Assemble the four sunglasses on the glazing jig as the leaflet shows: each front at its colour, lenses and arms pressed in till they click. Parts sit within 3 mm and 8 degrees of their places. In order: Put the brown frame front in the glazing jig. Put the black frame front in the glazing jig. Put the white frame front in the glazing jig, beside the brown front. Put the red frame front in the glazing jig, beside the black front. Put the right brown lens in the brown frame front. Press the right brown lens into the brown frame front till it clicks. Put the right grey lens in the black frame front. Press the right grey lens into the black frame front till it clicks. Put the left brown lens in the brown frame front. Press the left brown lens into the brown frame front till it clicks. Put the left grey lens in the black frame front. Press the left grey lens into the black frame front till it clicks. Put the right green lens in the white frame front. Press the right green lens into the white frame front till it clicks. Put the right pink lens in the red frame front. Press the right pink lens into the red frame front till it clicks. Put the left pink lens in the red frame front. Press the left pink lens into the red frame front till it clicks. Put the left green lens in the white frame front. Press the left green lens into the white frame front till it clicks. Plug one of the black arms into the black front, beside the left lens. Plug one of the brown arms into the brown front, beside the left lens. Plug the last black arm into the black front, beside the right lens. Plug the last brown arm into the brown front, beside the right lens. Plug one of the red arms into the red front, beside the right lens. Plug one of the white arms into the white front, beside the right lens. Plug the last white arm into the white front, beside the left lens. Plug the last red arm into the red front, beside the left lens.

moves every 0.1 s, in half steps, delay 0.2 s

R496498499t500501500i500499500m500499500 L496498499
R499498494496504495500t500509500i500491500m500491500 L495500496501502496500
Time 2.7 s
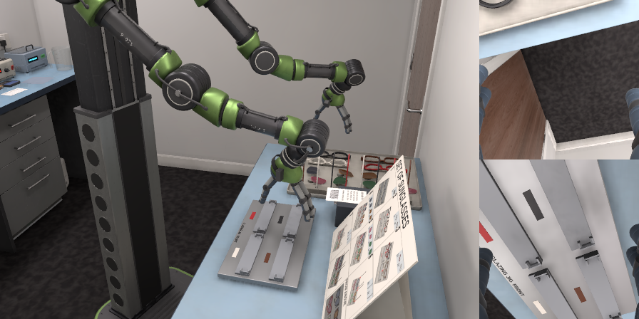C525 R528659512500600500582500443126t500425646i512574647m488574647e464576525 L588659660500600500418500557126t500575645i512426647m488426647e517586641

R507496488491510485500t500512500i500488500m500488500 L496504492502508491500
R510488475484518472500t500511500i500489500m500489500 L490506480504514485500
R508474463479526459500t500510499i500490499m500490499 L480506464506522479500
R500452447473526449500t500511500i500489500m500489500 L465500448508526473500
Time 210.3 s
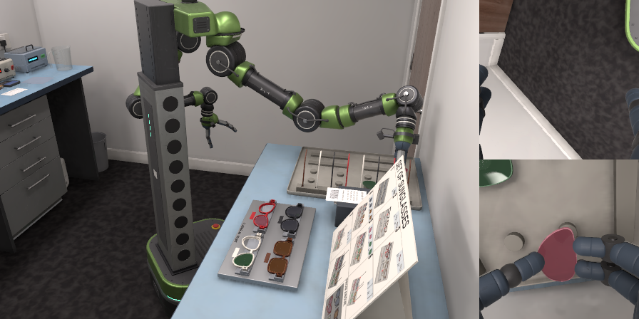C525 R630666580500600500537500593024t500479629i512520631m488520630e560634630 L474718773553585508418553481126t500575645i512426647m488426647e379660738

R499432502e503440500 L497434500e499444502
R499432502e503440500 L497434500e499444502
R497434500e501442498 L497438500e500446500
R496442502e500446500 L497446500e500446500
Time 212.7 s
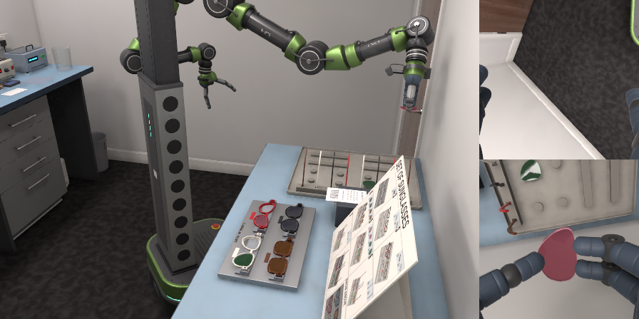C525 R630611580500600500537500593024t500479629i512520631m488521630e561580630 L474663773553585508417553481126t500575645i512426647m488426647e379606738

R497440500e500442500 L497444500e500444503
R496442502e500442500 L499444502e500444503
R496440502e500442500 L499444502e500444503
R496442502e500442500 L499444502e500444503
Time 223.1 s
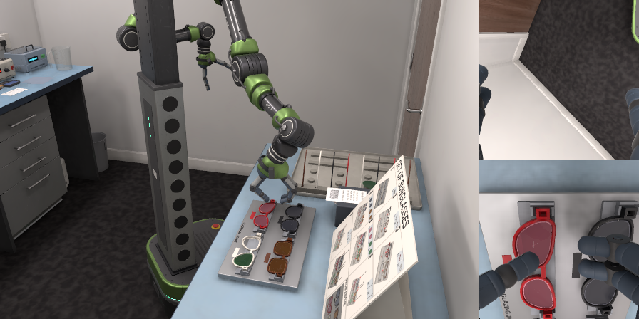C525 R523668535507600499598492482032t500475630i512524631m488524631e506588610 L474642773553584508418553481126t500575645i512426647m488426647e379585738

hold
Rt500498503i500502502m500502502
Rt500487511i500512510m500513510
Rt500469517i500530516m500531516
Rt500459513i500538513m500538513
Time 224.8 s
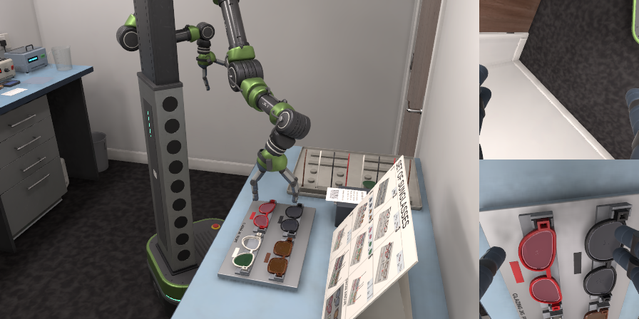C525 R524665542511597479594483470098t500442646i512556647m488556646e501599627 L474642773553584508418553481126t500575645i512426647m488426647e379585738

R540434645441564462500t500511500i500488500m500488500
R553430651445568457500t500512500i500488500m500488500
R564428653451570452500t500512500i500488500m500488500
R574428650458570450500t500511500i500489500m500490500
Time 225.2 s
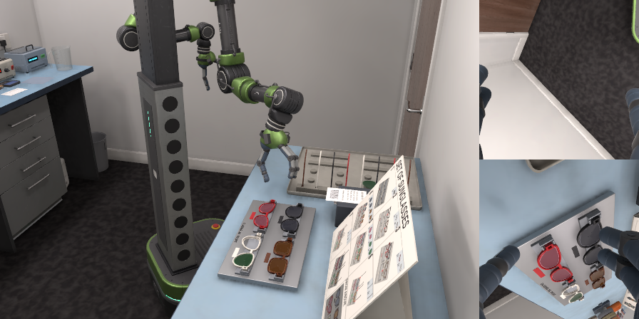C525 R530655562514582445574455451069t500456646i512542647m488542647e489607657 L474642773553585508418553481126t500575645i512426647m488426647e379585738

R583428645467568447500t500507499i500494499
R589430640474566445500t500501500i500499500m500499500
R599430634481564445500t500508498i500494499m500494499
R605432629487564445500t500521495i500484497m500484497
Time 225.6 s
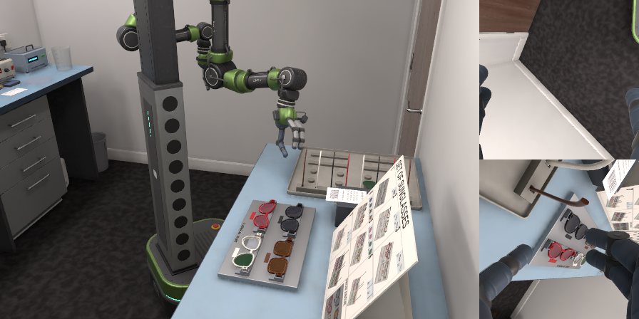C525 R542643585508565424537427442049t500466645i512533646m488533647e477607669 L474642773553584508418553481126t500575645i512426647m488426647e379585738

R613434625494562445500t500502500i500499500m500498500
R619434621501562446500t500494502i500504501m500504501
R624434618507560448500
R629434614512558449500
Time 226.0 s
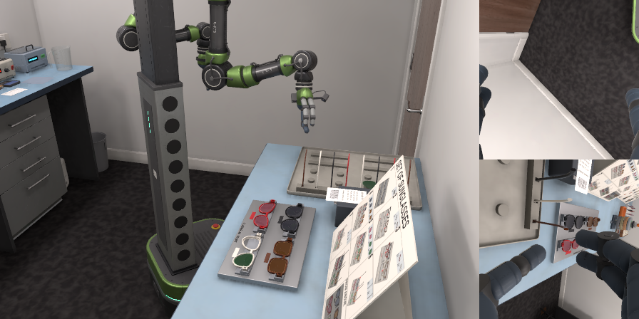C525 R559632604499559419493419442037t500473644i512528646m488527646e480607665 L474642773553584508418553481126t500575645i512426647m488426647e379585738

R633434610518556451500
R636436605522556451500
R637434601527554452500
R641436596531552456500
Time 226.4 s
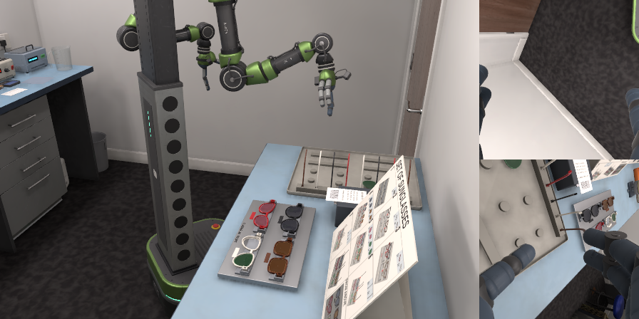C525 R580622622490566426454431445046t500468646i512531646m488531647e498607662 L474642773553584508418553481126t500575645i512426647m488426647e379585738

R642436591536550457500
R644436585540548460500
R645438581544546463500
R647440575547544465500
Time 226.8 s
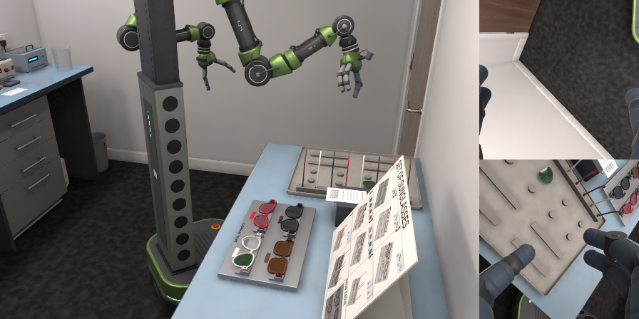C525 R603613637488581442425455452046t500468646i512531646m488531647e520601663 L474642773553585508418553481126t500575645i512426647m488426647e379585738

R649440572551544466500
R648442566556544470500
R640446557561542474500
R626454546557536478500
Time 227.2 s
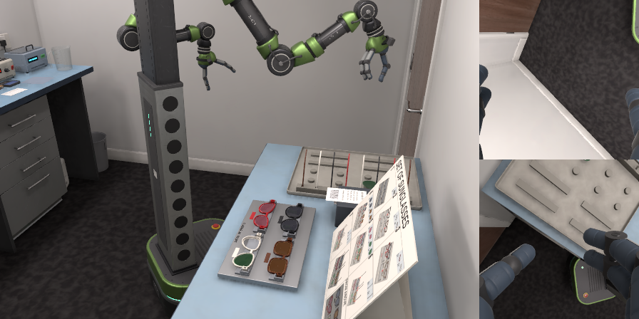C525 R627604650492595468408481465046t500468646i512531646m488531647e540590662 L474642773553585508418553481126t500575645i512426647m488426647e379585738

R594466532548528484500
R563478520535520487500
R533488510522512491500
hold
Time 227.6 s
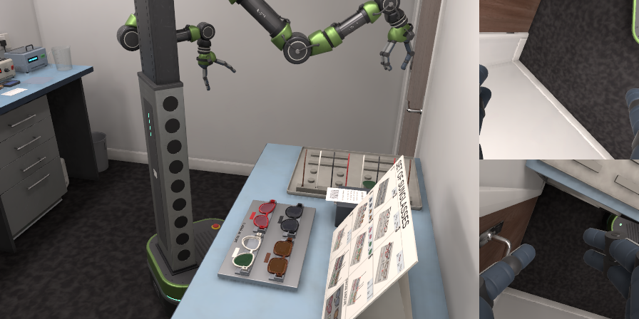C525 R645598657498600496402497479046t500468646i512531646m488531647e551580660 L474642773553585508418553481126t500575645i512426647m488426647e379585738

R502496501
hold
hold
hold
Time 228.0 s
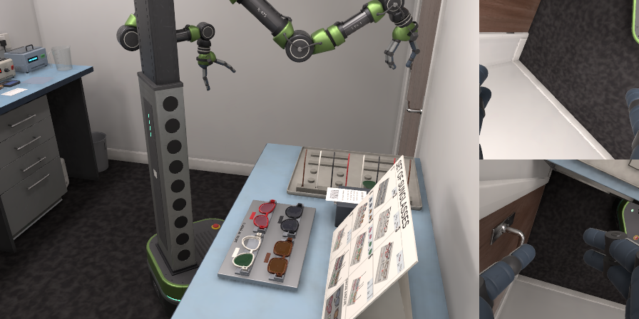C525 R647597657500600501402501482046t500468646i512531646m488531647e552580659 L474642773553585508418553481126t500575645i512426647m488426647e379585738

hold
hold
R493498500
hold
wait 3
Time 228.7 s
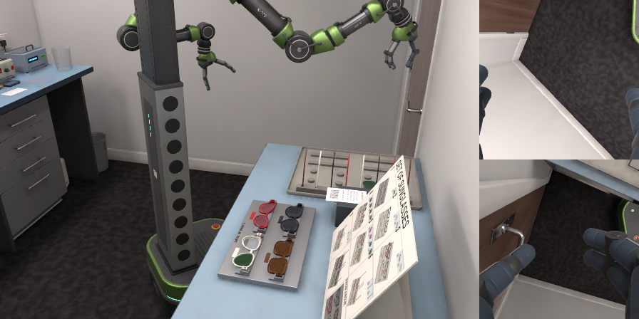C525 R646597657500600501402501481046t500468646i512531646m488531647e551580659 L474642773553585508418553481126t500575645i512426647m488426647e379585738

B499500498
B495501488
B489504471
B482506454
B478507442
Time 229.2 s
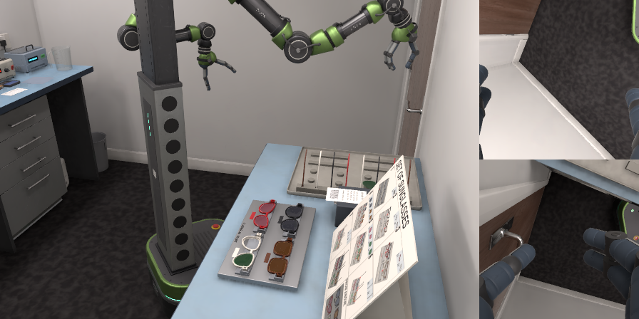C525 R643598649500600501401500485046t500468646i512531646m488531647e547580654 L475642772553585506417553485126t500575645i512426647m488426647e378585740

B475508436
B475509436
B478508442
B483506453
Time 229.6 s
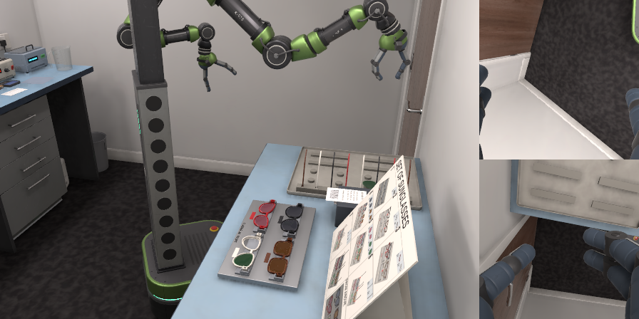C525 R617597612501600501400501504046t500468646i512531646m488531647e526580635 L475641763553584496416553500126t500575645i512426647m488426647e375584750

B489503469
hold
hold
hold
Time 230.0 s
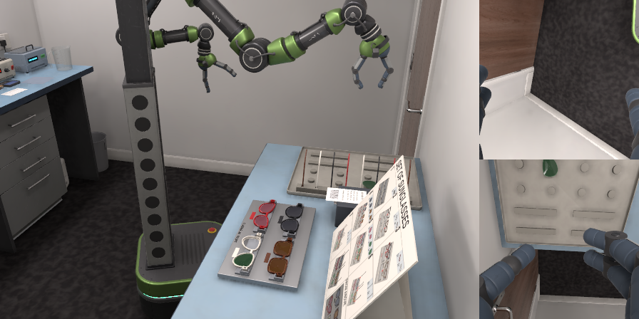C525 R602597595501600501401501513046t500468646i512531646m488531647e513580626 L475642759553584491416554508126t500575645i512426647m488426647e375585756

hold
R494496501
hold
hold
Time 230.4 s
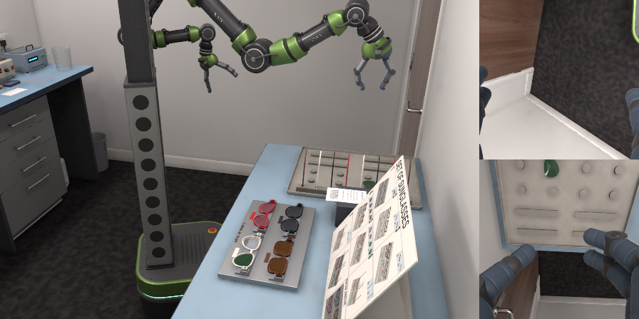C525 R604598595501600501401500513046t500468646i512531646m488531647e514580626 L476642759553585491416553508126t500575645i512426647m488426647e375585755

hold
hold
hold
R497500500 L499502502
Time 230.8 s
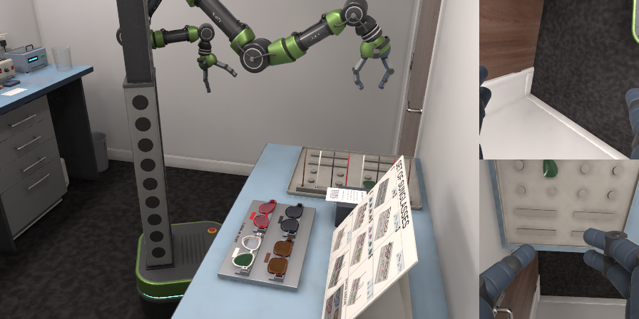C525 R603597595501600501401501513046t500468646i512531646m488531647e514580626 L476642759553585491416553508126t500575645i512426647m488426647e375585755

R496506502e500510500 L496508502e500508500
R494516501e500520500 L494518501e500520500
R496528502e500532500 L496530502e500532500
R497540500e500542500 L497542500e502544501
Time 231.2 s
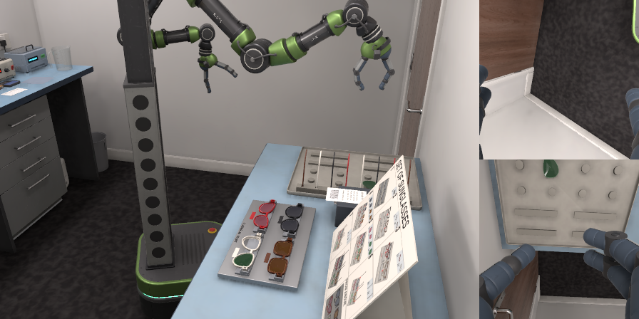C525 R603599595501600501401501513046t500468646i512531646m488531647e514581626 L476643759553585491416553508126t500575645i512426647m488426647e375586755

R499550502e500550500 L499552502e502552501
R499560502e499558502 L499562502e502556501
R499564502e497560500 L499566502e500558500
R496564502e497560500 L497566500e500558500
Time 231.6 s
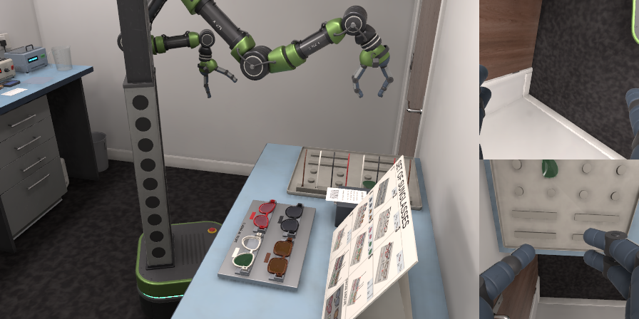C525 R603607595501600501401501513046t500468646i512531646m488531647e513589626 L476651759553585491416553508126t500575645i512426647m488426647e375593756

R496558502e499558502 L497562500e500558500
R496556502e500556500 L497558500e500556500
R499550502e500554500 L499554502e500556500
R499552502e500554500 L499554502e501556498
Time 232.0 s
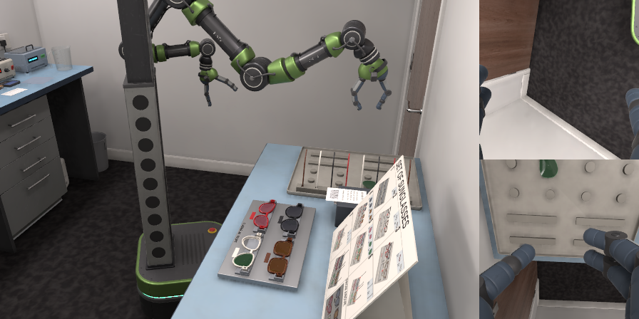C525 R603617595501600501401501513046t500468646i512531646m488531647e513598627 L476661759553585491416553508126t500575645i512426647m488426647e375602756

R499550502e500554500 L499552502e501556498
R497554500e500556500 L497556500e500556500
R497552500e500556500 L497554500e500556500
R496556502e500556500 L496558502e500556500
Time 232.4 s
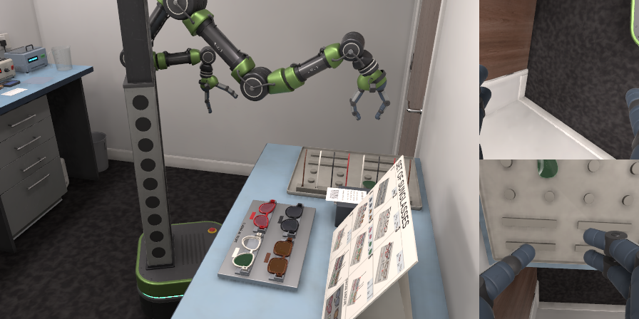C525 R603626595501600501401501513046t500468646i512531646m488531647e513607627 L476670759553584491416553508126t500575645i512426647m488426647e375611755

R496554502e500556500 L498554503e501556498
R498552503e500554500 L499554502e501556498
R499548502e503552500 L499552502e502556501
R499550502e501554498 L497554500e502556501
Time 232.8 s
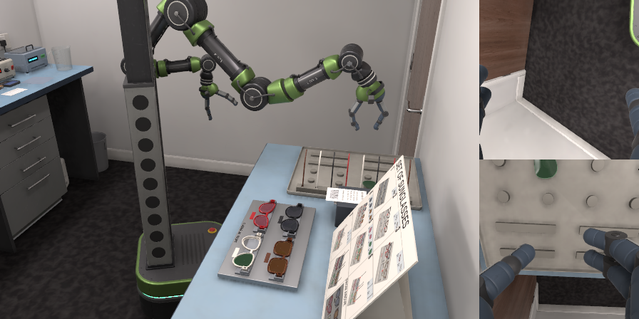C525 R603635595501600501401501513046t500468646i512531646m488531647e513616627 L476679759553585491416553508126t500575645i512426647m488426647e375620755

R497554500e500556500 L497556500e500556500
R497556500e500556500 L497556500e500556500
R497554500e500556500 L499556502e500556500
R499552502e500554500 L499554502e500556500
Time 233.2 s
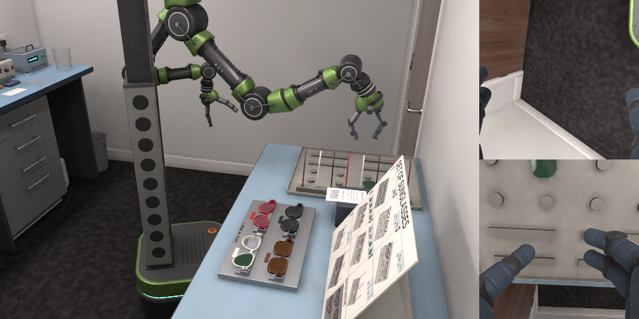C525 R603643595501600501401501513046t500468646i512531646m488531647e513625627 L476688759553585491416553508126t500575645i512426647m488426647e375629756

R499550502e500554500 L499552502e500556500
R498550503e502554501 L499552502e500556500
R496552502e500554500 L497552500e500556500
R496552502e500556500 L497554500e500556500
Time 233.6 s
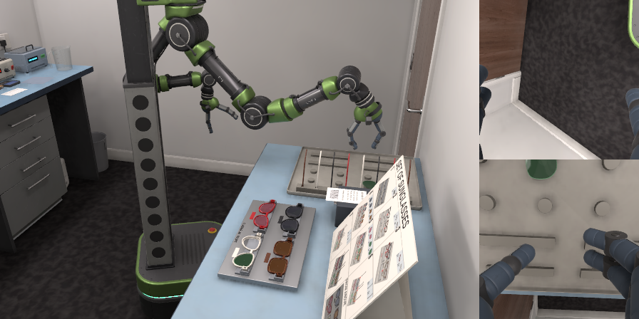C525 R603652595501600501401501513046t500468646i512531646m488531647e513633627 L476696759553585491416553508126t500575645i512426647m488426647e375638755

R497552500e500556500 L497554500e500556500
R499548502e503554500 L499550502e500556500
R499540502e504550498 L499542502e500556500
R499528502e504538498 L499530502e500542500
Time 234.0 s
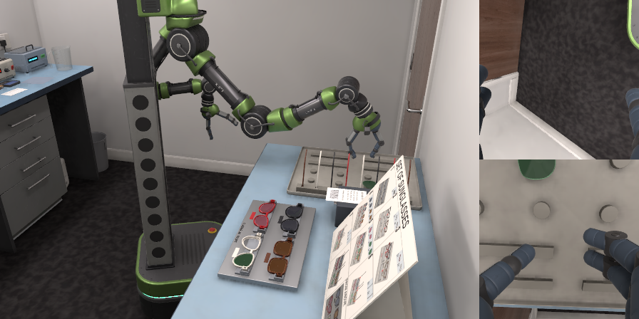C525 R603661595501600501401501513046t500468646i512531646m488531647e513642627 L476705759553585491416553508126t500575645i512426647m488426647e375647756

L499518502e500526500
R497506500
hold
hold
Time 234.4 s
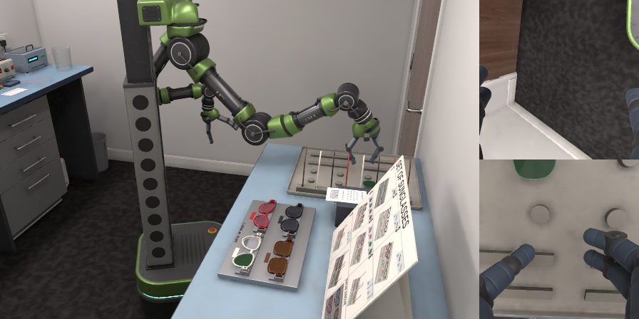C525 R603664595501600501401501513046t500468646i512531646m488531647e514647626 L476709759553585491416553508126t500575645i512426647m488426647e375652755

hold
hold
R506500489
R512500474
R523504447 L497500500
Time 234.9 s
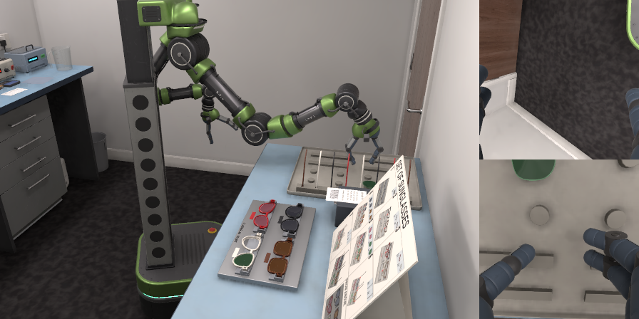C525 R603665595501600501401501513046t500468646i512531646m488531647e514647626 L476709759553585491416553508126t500575645i512426647m488426647e375652755

R529508426
R517514412
R498518410
R486518426
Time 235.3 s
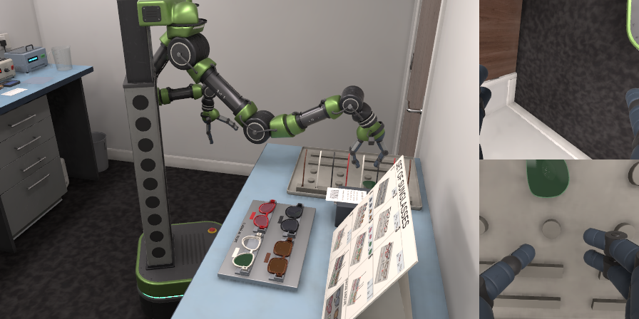C525 R607666587500600501401500513046t500468646i512531646m488531647e517642621 L476709759553585491416553508126t500575645i512426647m488426647e375652755

R483512447
R489508469
hold
hold
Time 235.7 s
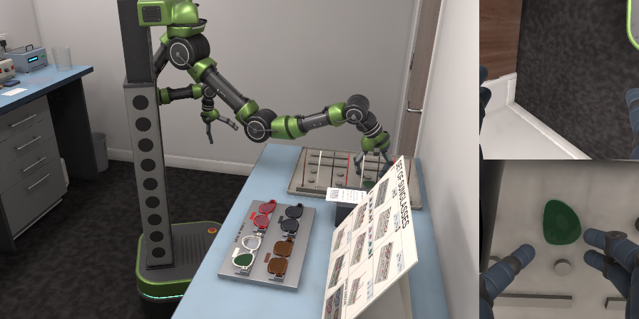C525 R606669575501600501401500513046t500468646i512531646m488531647e516640616 L476709759553585491416553508126t500575645i512426647m488426647e375652755

R497498500
hold
hold
R496506502500498500500
R496514505499498502500
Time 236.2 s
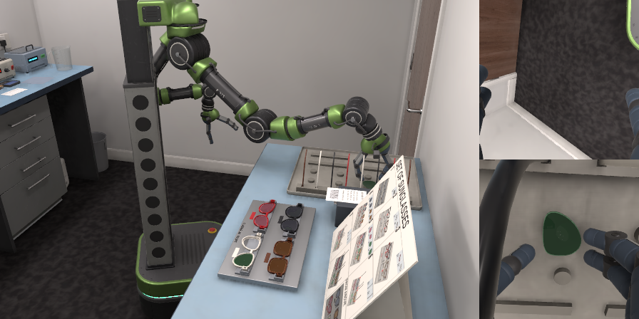C525 R605669574501600501401501513046t500468646i512531646m488531647e516640616 L476709759553585491416553508126t500575645i512426647m488426647e375652755

R496522505
R496526505497498500500
R495524504497498500500
R496518502
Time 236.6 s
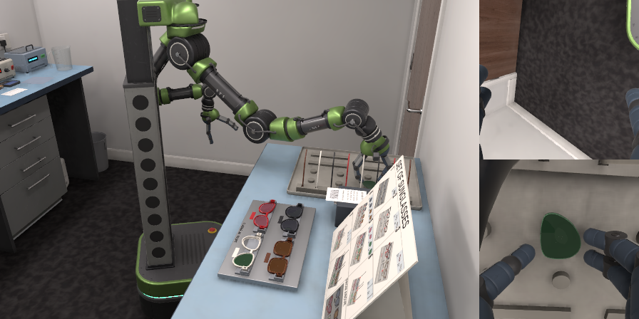C525 R605672574500600500401500512046t500468646i512531646m488531647e515641616 L476709759553585491416553508126t500575645i512426647m488426647e375652755

R498510503
R499504502
hold
hold
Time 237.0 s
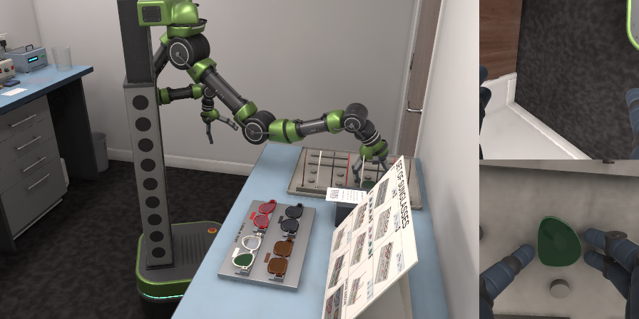C525 R605675574500600499401500511046t500468646i512531646m488531647e515642617 L476709759553585491416553508126t500575645i512426647m488426647e375652755

hold
Rt500505500i500496500m500496500
Ri500495500m500495500
Rt500506500m500495500
Rt500506500i500495500m500495500
Rt500502500i500499500m500499500
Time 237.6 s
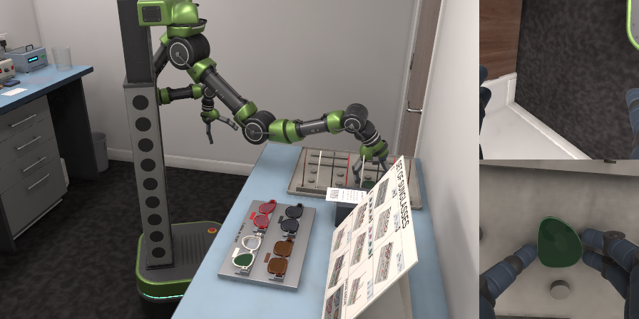C525 R605675574500600499401500511039t500471646i512528646m488528647e515642617 L476709759553585491416553508126t500575645i512426647m488426647e375652755

Rt500505498i500497499m500497499
Rm500496499
R498492503t500506498i500495499m500495499
R498486503t500505499
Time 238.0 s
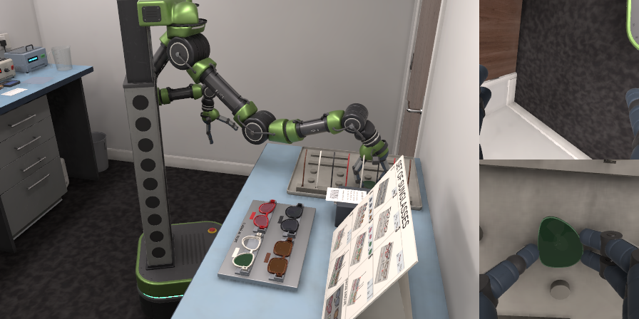C525 R605675574500600499401500511037t500473645i512527646m488528647e515642617 L476709759553585491416553508126t500575645i512426647m488426647e375652755

R498474503
R497466500
R497468500
hold
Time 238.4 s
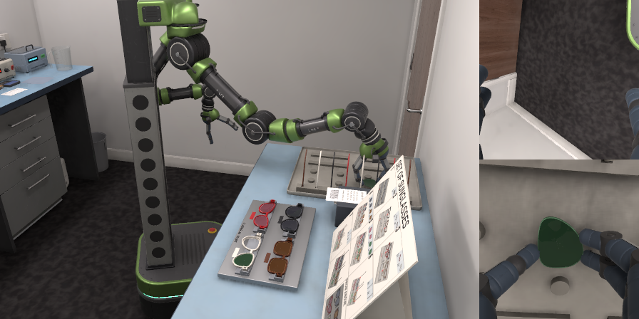C525 R605672574500600499401500511037t500473645i512527646m488528647e515641617 L476709759553585491416553508126t500575645i512426647m488426647e375652755

hold
hold
hold
R503492520
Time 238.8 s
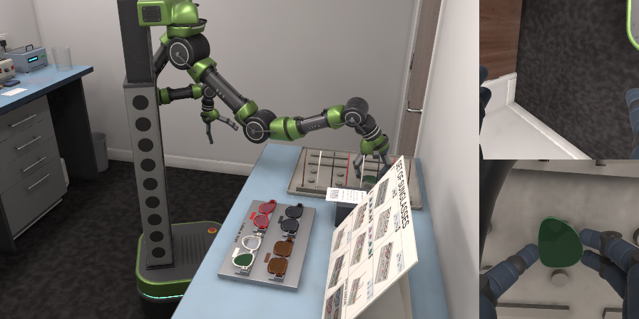C525 R605670574500600499401500511037t500473645i512527646m488528647e516641616 L476709759553585491416553508126t500575645i512426647m488426647e375652755

R508484542
R516470578
R516450601498500496500
R495418592496500492500
R464388566495500486500
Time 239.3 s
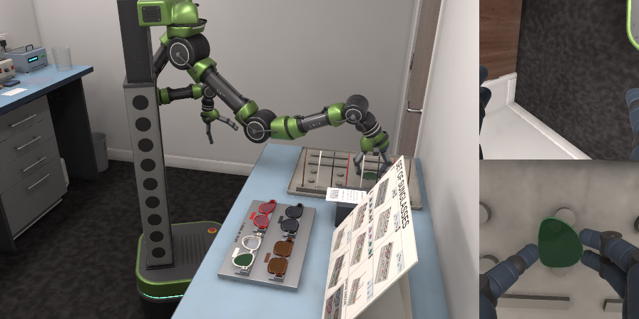C525 R607668581500600499401500511037t500473645i512527646m488528647e517642621 L476709759553585491416553508126t500575645i512426647m488426647e375652755

R433374519494500485500
R410376476495500486500
R394388441494500488500
R387400421495500491500
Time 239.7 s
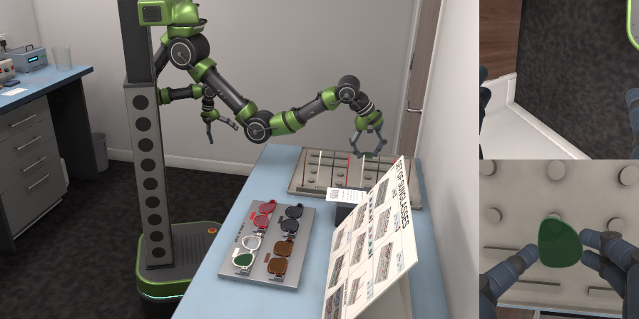C525 R602651590507600496401508511037t500473645i512527646m488527647e514645623 L476709759553585491416553508126t500575645i512426647m488426647e375652756

R384412405492500494500
R381424396492500497500
R380434390494500498500
R378446386493500500500
